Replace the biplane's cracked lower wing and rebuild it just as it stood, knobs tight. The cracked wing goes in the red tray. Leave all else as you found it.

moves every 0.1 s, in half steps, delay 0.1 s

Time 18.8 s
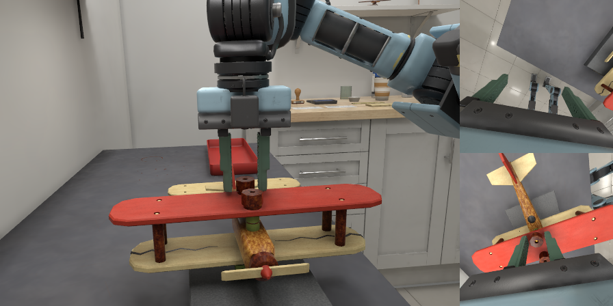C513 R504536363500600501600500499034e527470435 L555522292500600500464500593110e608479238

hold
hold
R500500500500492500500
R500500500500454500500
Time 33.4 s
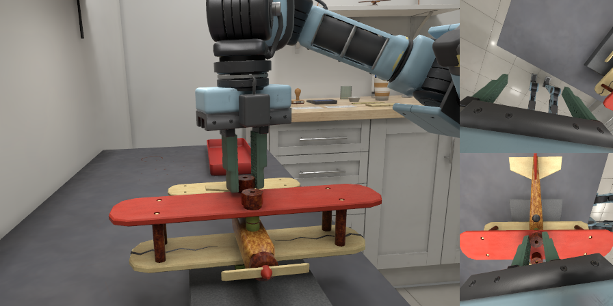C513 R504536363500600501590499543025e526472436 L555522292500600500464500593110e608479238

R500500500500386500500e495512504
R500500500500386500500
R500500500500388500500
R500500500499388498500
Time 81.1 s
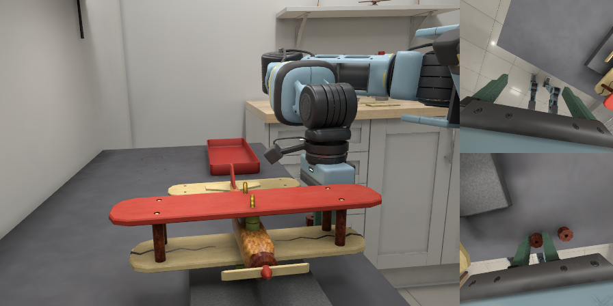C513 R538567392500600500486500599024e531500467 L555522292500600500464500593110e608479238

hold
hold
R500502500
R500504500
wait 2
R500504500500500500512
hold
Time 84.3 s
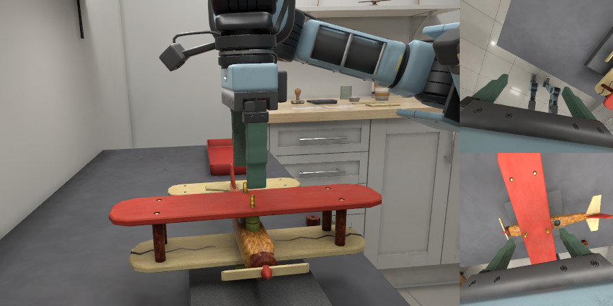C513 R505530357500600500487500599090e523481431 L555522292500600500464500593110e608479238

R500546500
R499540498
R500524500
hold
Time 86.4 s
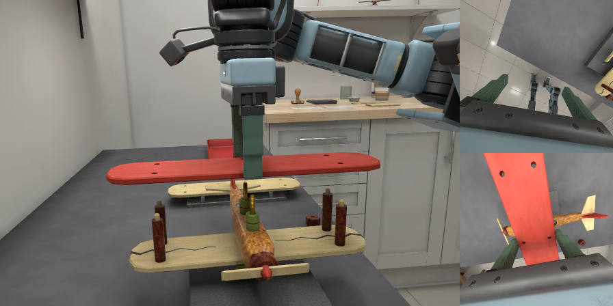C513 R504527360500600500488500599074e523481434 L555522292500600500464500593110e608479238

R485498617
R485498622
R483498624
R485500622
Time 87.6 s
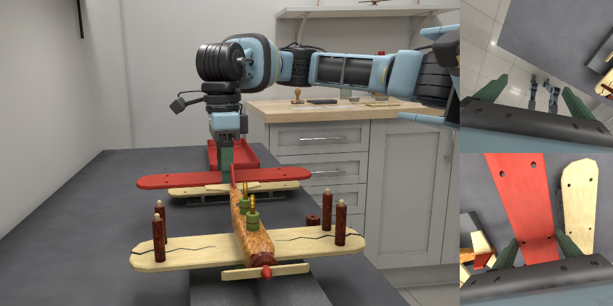C513 R497552419500600500488500599074e542498481 L555522292500600500464500593110e608479238

R500522500
hold
hold
hold
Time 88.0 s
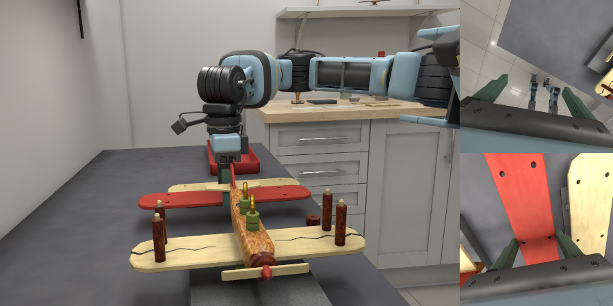C513 R497559419500600500488500599074e542500481 L555522292500600500464500593110e608479238

hold
R500520500e497498497
R499540498
R499546498
R500542500
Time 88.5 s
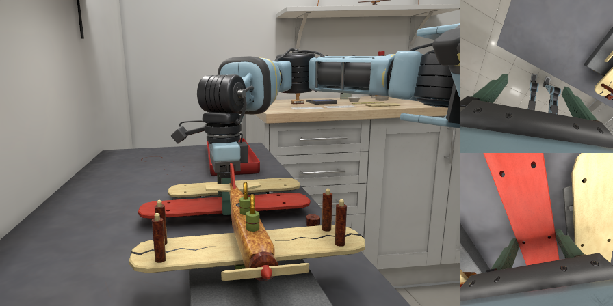C513 R497563419500600500488500599074e541500481 L555522292500600500464500593110e608479238

R500524500
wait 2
R500502500500500500500
hold
R500504500
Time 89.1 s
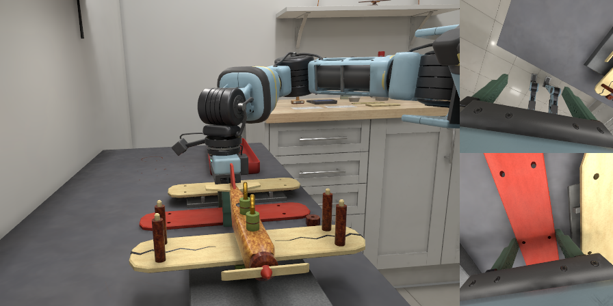C513 R497569419500600500488500599074e541502480 L555522292500600500464500593110e608479238

hold
hold
R500504500500500500512
hold
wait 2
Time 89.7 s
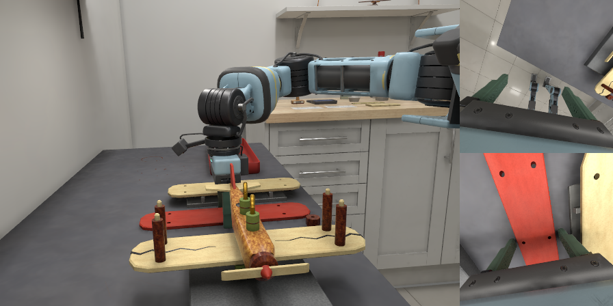C513 R497569419500600500487500599086e541502480 L555522292500600500464500593110e608479238

R500494500
R500476500
R500448500
R500422500
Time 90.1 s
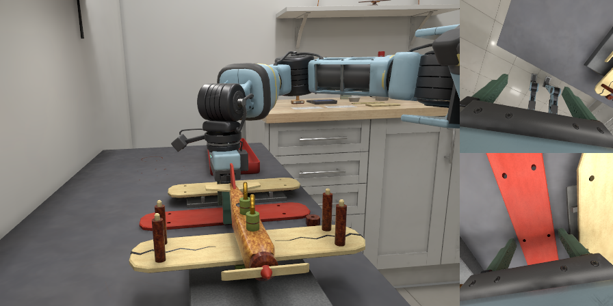C513 R497566419500600500488500599086e541502480 L555522292501600500464500593110e608479238

R500402500e504470499
R500386500e500460494
R500382494500500500460
R501386486500500500460
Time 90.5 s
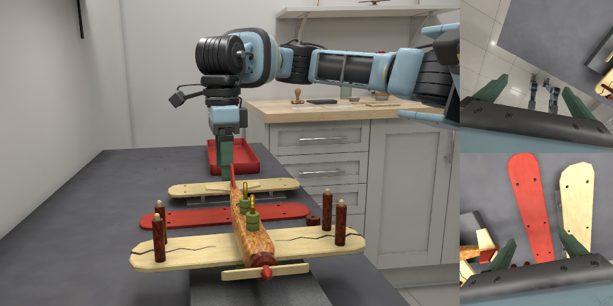C513 R497543419500600500488500599085e542495480 L555522292501600500464500593110e608479238

R505410464502500499460
R509446434502500499466
R512478404
R515502386e458474428
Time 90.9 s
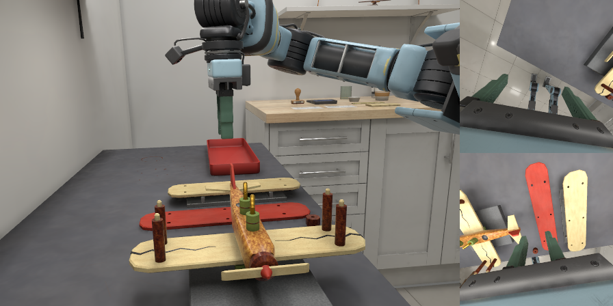C513 R498526408500600500487500599031e537488474 L555522292500600500464500593110e608479238

R517516379e457478418
R517518379e459486411
R515518383e465488408
R515516389
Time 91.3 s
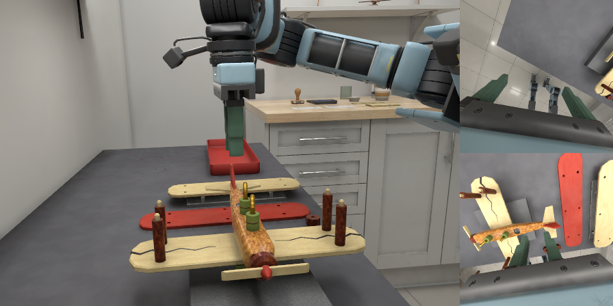C513 R502529381500600501487499599031e528484455 L555522292501600500464500593110e608479238

R512512410
R509508437
R504504465
R501502486
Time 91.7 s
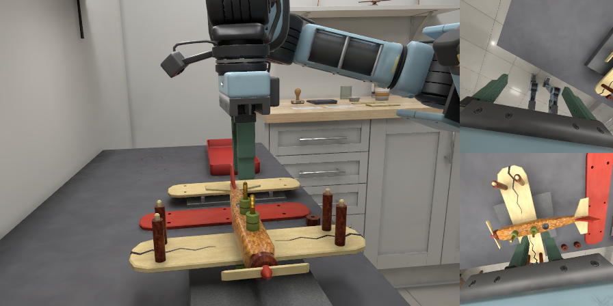C513 R504531364500600501487499599031e523483438 L555522292500600500464500593110e608479238

hold
hold
R501520502
R501540502
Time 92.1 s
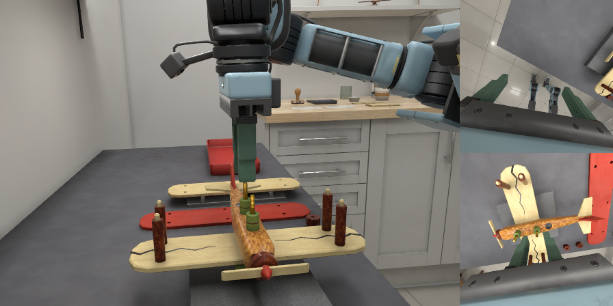C513 R504532363500600500488500599031e523483437 L555522292500600500464500593110e608479238

R498548501
R498540501
R501524502
hold
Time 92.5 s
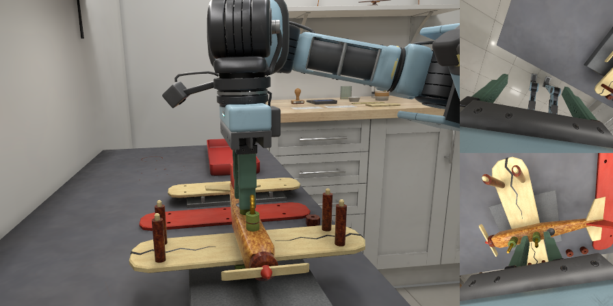C513 R504541363500600501487500599031e522487437 L555522292500600500464500593110e608479238

R500500500
R500500500500500500480
R500500500
hold
hold
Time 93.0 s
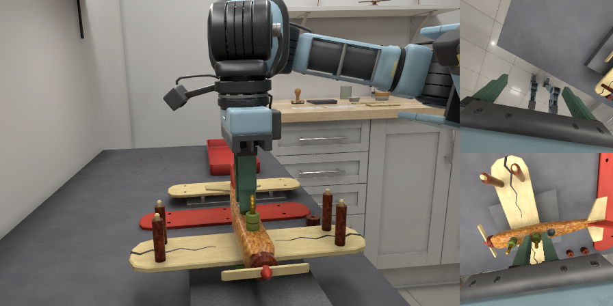C513 R504542363500600500487500599016e522487437 L555522292500600500464500593110e608479238

hold
R500500500500500500495
R500500500500500500504
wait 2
R500482500
R500460500
R500444500
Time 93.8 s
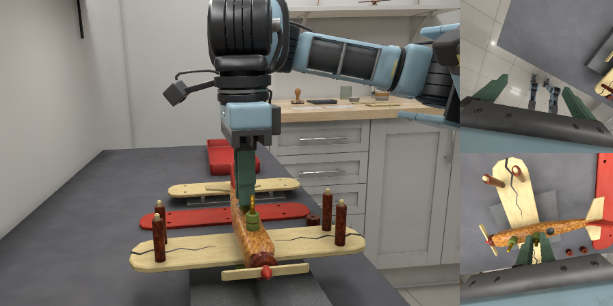C513 R504539363500600500487500599015e522487437 L555522292500600500464500593110e608479238

R500436500
R500430500e510460494
R501432504e511462498
R503460521
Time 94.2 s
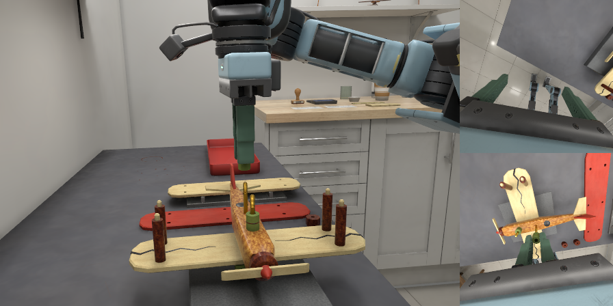C513 R504526363500600500487500599015e524480437 L555522292500600500464500593110e608479238

R504494544
R506524574
R510542597
R514550610
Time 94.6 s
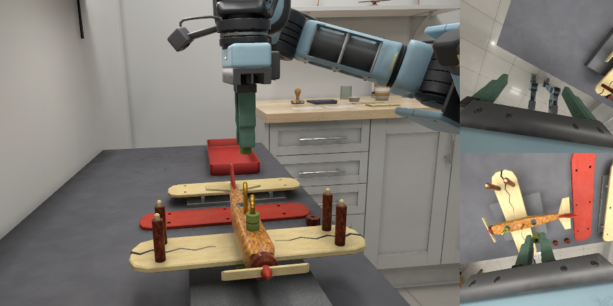C513 R505523373500600500487500599015e526480446 L555522292500600500464500593110e608479238

R514552613
R512552614
R512552614e557534596
R512550611
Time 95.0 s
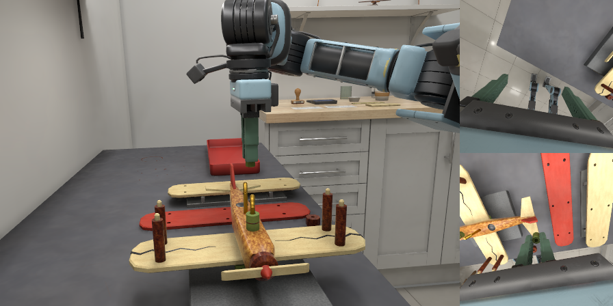C513 R508536401500600500487500599015e534489469 L555522292500600500464500593110e608479238

R512552601
R508568570
R504580539
R502580514
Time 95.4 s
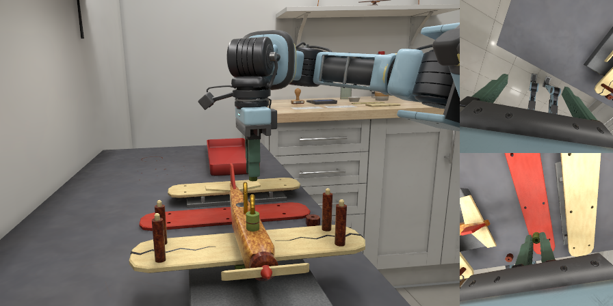C513 R511550420500600500487500599015e547497486 L555522292500600500464500593110e608479238

R500574503
R500554500
R500534500
R500514500
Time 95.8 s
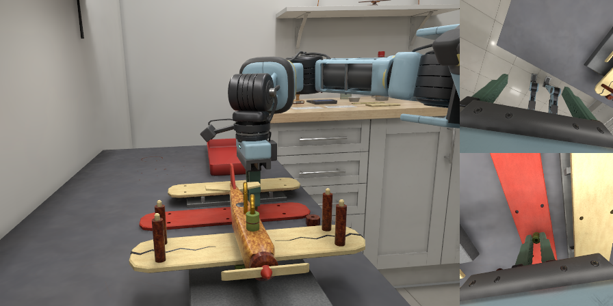C513 R511564421500600501487499599015e548502487 L555522292500600500464500593110e608479238

hold
hold
R500504500500500500513
hold
hold
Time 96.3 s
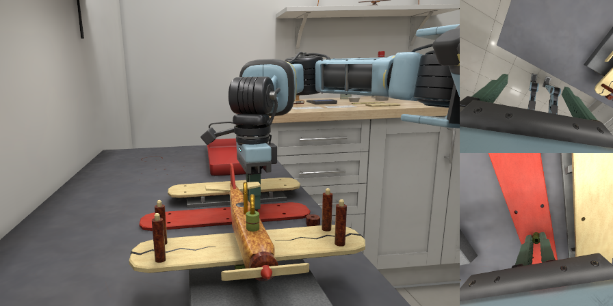C513 R511565421500600501487499599020e548502487 L555522292500600500464500593110e608479238

hold
R502496499
R499482498
R499466498
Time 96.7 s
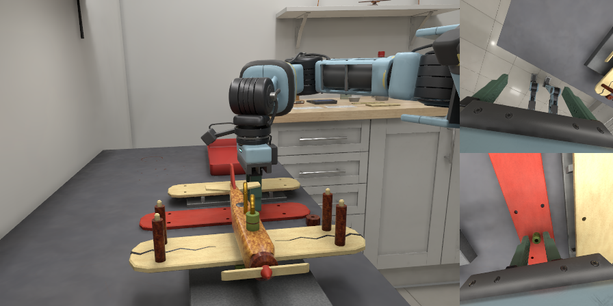C513 R511565421500600501487499599028e548502487 L555522292500600500464500593110e608479238

R499442496e499480498 Le498500501
R499420487e493474492
R498406467e479468479
R497406444500500500503e462460456
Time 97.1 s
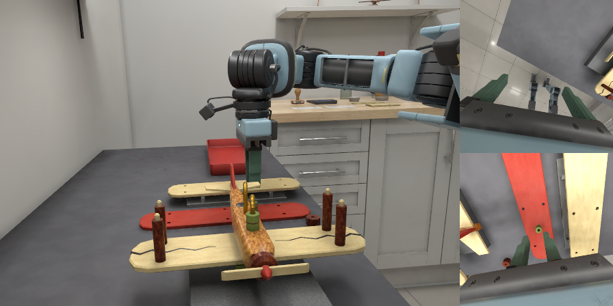C513 R510550418500600500487500599028e547499486 L555522292500600500464500593110e608479238

R493420419e448456437
R493442400e440458419
R492462387e440462407
R492478385e446468401
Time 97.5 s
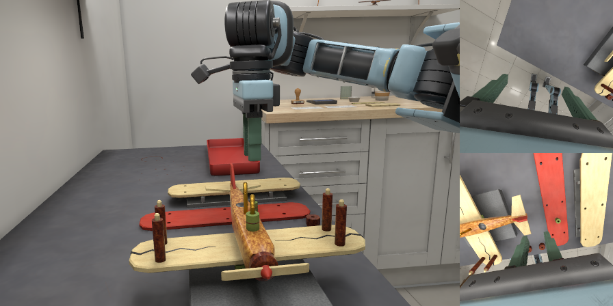C513 R509534399500600500487500599031e537490473 L555522292500600500464500593110e608479238

R492484382e453472398
R492486382
R492486382
R492486385
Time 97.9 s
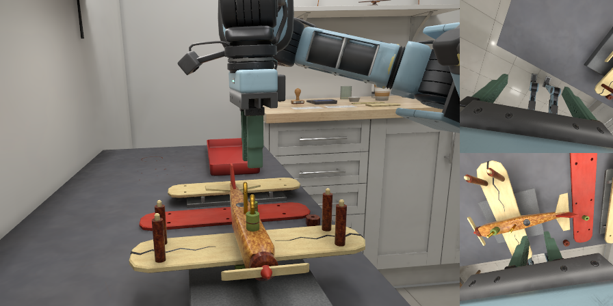C513 R507531377500600501487499599031e526483450 L555522292501600500464500593110e608479238

R493488397
R493494416
R495510449
R497522476
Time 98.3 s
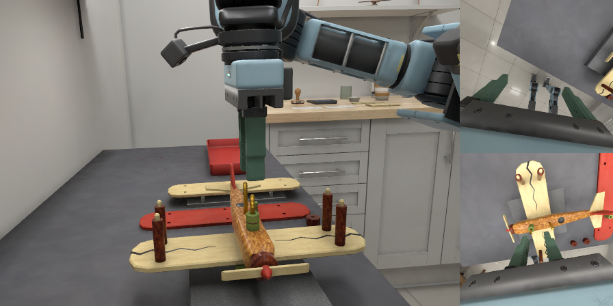C513 R506529352500600501487499599031e522481428 L555522292500600500464500593110e608479238

R499516493
hold
hold
hold
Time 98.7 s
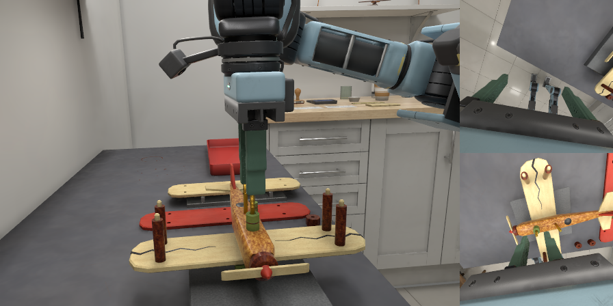C513 R505532351500600500487500599031e522483425 L555522292500600500464500593110e608479238

R498522501e500502503
R498542501
R500546500
R500540500
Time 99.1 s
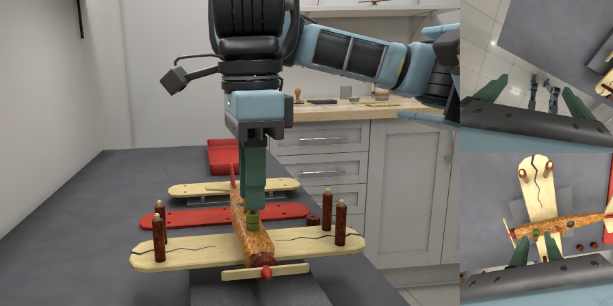C513 R505536351500600500487500599031e522484426 L555522292500600500464500593110e608479238

R501524502
R500508500
hold
R500500500500500500479
hold
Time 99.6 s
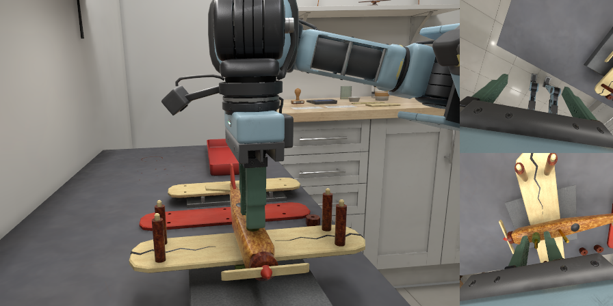C513 R505542351500600500487500599031e521486426 L555522292500600500464500593110e608479238

hold
hold
hold
R500500500500500500495
R500500500500500500504
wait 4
R500482500
